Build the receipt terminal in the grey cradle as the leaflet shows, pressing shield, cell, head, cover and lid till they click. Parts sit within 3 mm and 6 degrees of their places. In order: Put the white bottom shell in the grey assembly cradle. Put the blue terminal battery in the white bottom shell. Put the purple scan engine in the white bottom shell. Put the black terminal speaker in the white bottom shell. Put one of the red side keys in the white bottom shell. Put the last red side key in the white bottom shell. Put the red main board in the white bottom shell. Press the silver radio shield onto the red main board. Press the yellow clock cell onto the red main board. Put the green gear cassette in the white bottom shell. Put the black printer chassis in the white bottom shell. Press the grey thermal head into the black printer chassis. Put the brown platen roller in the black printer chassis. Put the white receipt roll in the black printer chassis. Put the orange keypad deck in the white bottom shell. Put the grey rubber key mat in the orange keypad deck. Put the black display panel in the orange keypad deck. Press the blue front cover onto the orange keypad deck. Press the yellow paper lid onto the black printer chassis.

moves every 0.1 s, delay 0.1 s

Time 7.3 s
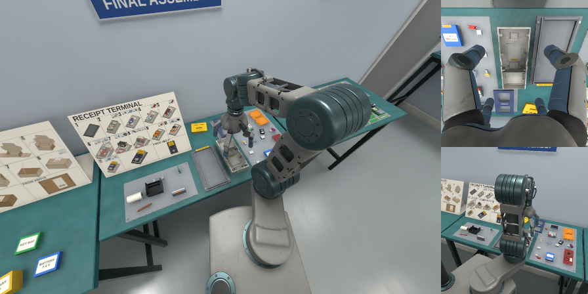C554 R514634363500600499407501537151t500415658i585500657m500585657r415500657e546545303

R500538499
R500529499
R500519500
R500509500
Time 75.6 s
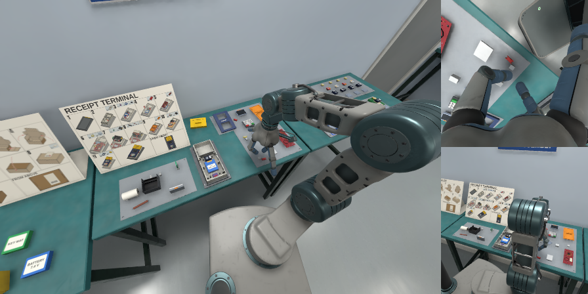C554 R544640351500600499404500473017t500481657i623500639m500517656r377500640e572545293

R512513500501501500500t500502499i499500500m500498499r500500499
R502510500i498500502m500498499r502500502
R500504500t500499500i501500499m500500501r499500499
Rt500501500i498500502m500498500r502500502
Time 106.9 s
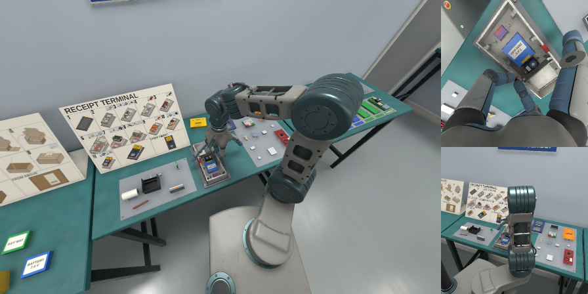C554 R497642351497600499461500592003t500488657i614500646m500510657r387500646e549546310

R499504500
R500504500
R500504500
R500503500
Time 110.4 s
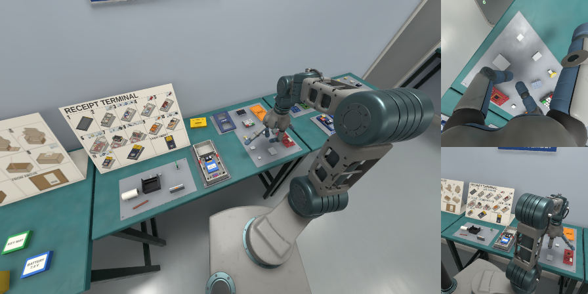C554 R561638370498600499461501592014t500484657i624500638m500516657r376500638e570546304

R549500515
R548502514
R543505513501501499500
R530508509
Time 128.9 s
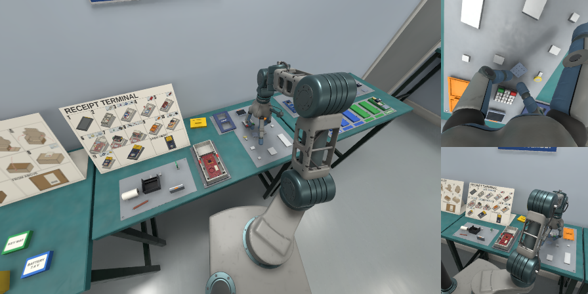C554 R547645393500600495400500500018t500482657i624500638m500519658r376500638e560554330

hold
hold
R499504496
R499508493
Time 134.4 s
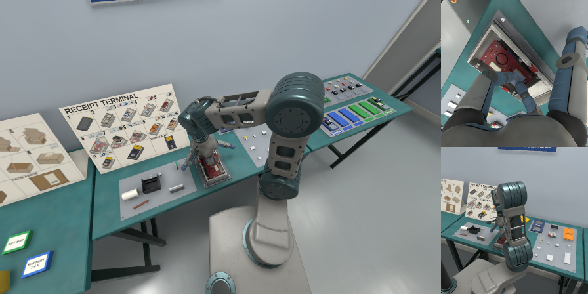C554 R487645344513599506461500592011t500486658i619500643m500516658r382500643e536547312

R500504500
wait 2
R500502500
R500504500
R500506500
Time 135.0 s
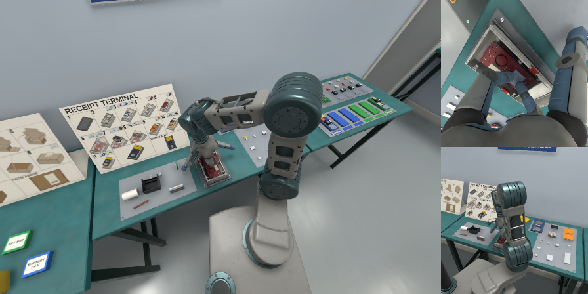C554 R487647345513599506461500592011t500486658i619500643m500516658r382500643e535547313

R500507500
R501509500499500500500
R501510500
hold
hold
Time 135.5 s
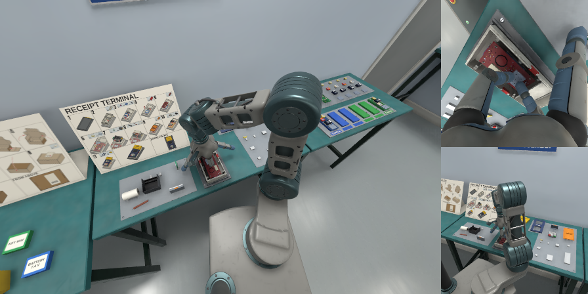C554 R487647345512599505461500592011t500487657i619500643m500516657r382500643e535547313

R500511501
R501512501
R501513500
hold
R500513500
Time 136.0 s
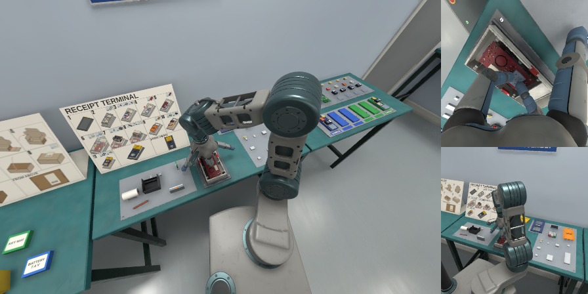C554 R487647345512599505462500592011t500487657i619500643m500516657r382500643e534547314

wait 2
R500506500
R501501500m500495499
R501500500t500500499i501500499m500497500r498500498
Rt500497500i504500497m500500499r496500496
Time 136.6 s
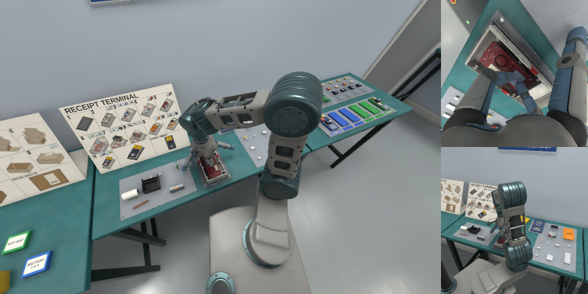C554 R488647344513599505461500592011t500486657i619500643m500516657r382500643e535547313

Rt500495500i505500496m500503500r495500495
Rm500504500
Rm500504501
hold
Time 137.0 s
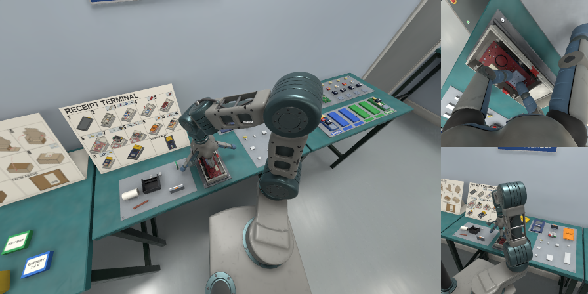C554 R488647344513599505461500592016t500482657i623500639m500517657r377500639e535547313

Rm500503501
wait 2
R500492501m500502501
R502484503500498500500m500500499
R512482511498488500500m500499500
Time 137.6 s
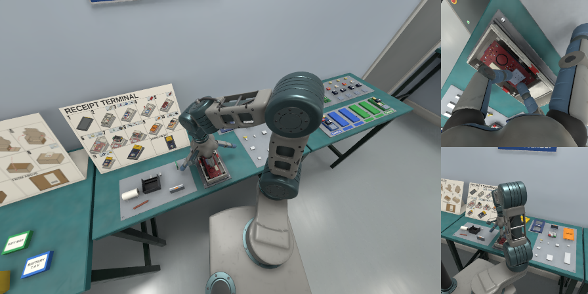C554 R488645345513599505461500592021t500481657i624500639m500520658r376500639e536547313

R523485522496476501500
R532492531495468501500t500502499i499500501m500496499r501500501
R537497534496464501500t500499500i501500499m500499500r500500499
R538500535496462502500t500502500i499500501m500497499r501500501
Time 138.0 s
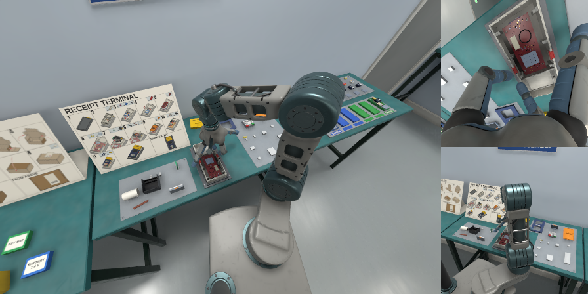C554 R496640353510599504435504576019t500482657i623500639m500519657r376500639e543546312

R538500535496462502500t500499500i501500499m500501500r499500499
R537500536497462502500t500501499i499500501m500497499r502500501
R537500536497462502500t500499500i501500499m500501500r499500499
R538500535498462502500t500502500i499500501m500498499r501500501
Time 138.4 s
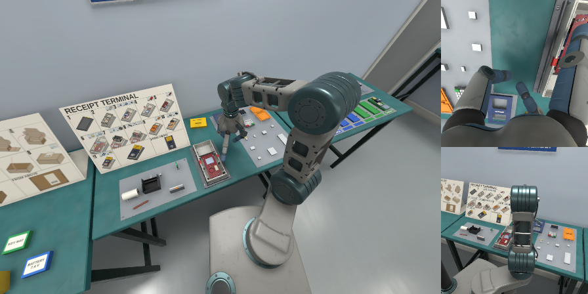C554 R512639368505600502405504529017t500482657i623500639m500517657r377500639e550547314

R537501535498462502500i498500502r503500503
R533504532499465502500i497500503r506500505
R528507527500471502500t500501501i501500499m500500502r498500498
R517510515500482502500t500501500i501500499m500499500r498500498
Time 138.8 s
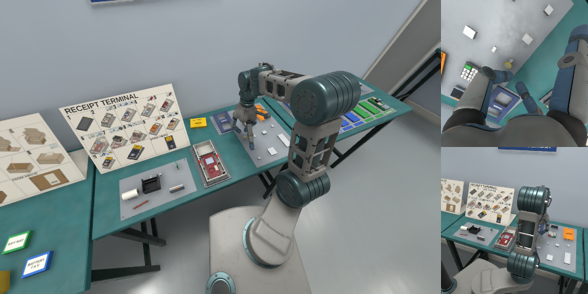C554 R529641384501600499405500470013t500484657i621500641m500516656r381500642e554549321

R507512506t500500501i503500497m500500501r496500496
R501509502501499500500
R500504500
hold
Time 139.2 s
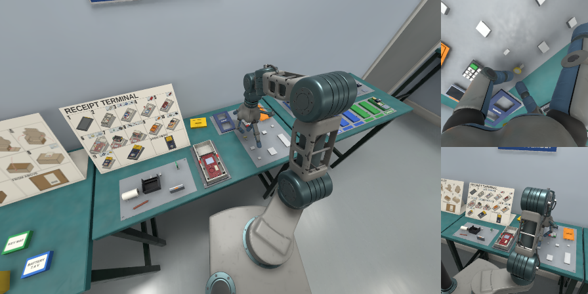C554 R532645387499600499409499460013t500484658i624500638m500516657r377500638e555551325

hold
hold
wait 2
R500505498
R501510497
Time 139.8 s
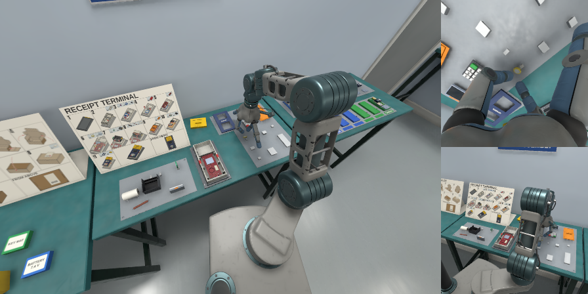C554 R532645387499600500408499460014t500484658i624500638m500516657r376500638e555551325

R501513496
R501513497
R500512498
R500509500
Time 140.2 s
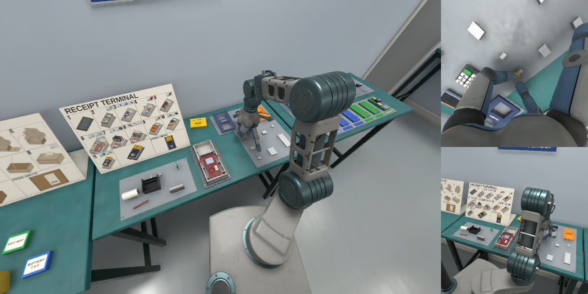C554 R533650386499600500408499460014t500484658i624500638m500516657r376500638e555551326

hold
R500501500
Rt500506499m500495500
hold
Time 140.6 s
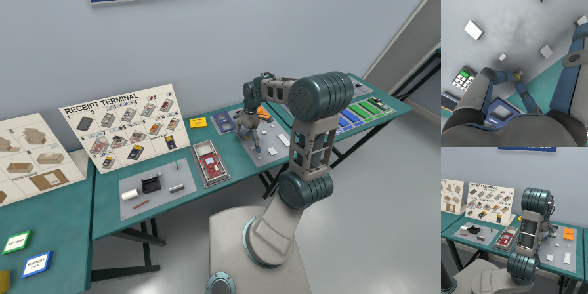C554 R533652386499600500408499460014t500484658i624500638m500516657r376500638e555552326

Rt500506500m500495500
Rt500499500m500494500
Rm500494500
Rt500502499m500497499
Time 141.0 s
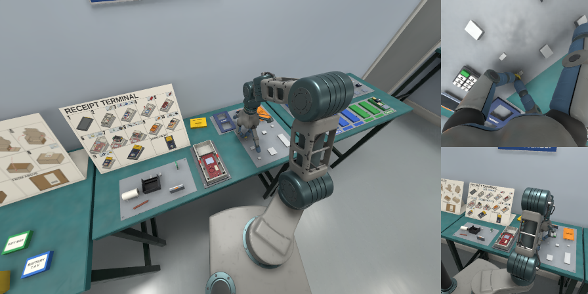C554 R532652386499600500408499460004t500488658i624500638m500511658r376500638e555552326

Rt500506498i497500503m500495496r501500501
Ri494500505r502500503
Ri493500506r503500503
Ri494500505r506500505
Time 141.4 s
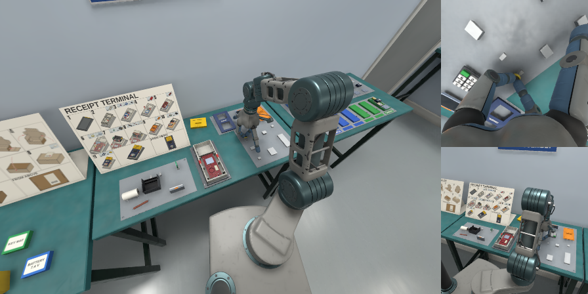C554 R533652386499600500408499460001t500490657i620500641m500510657r377500639e555552326

Ri493500505m500495498r507500505
Rr507500505
hold
hold
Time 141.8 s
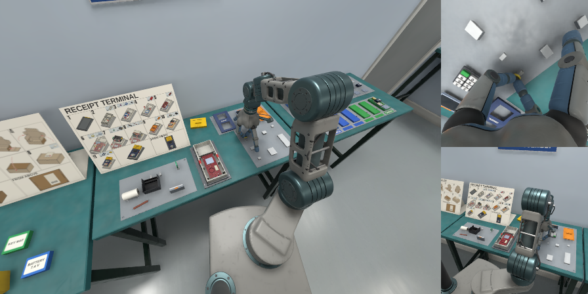C554 R533652386499600500408499460001t500490657i613500647m500510657r385500645e555552326

R499500503i499500501r502500502
R498499505500500499500
R497501505
R499504503
